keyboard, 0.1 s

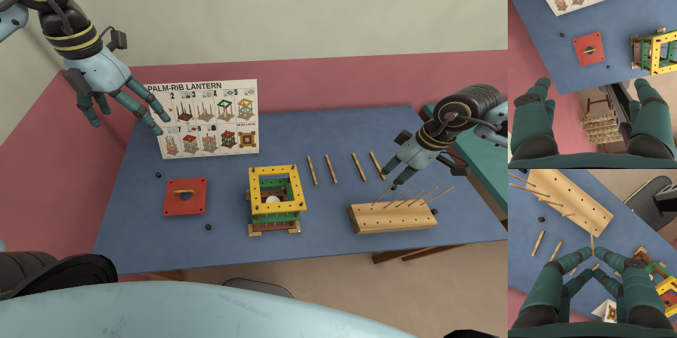R 371 459 285, 1 100 1, -77 1 -64, 1, tips 19 -7 131, 19 10 131, -19 8 131, -19 -6 131. L -249 284 307, 0 100 0, 98 0 -17, 112, tips 19 66 131, 19 -66 131, -19 -66 131, -19 66 131. Base. Camera 719, 0 84 55, 100 0 0

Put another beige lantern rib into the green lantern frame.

R> a20 r11 s2 x1
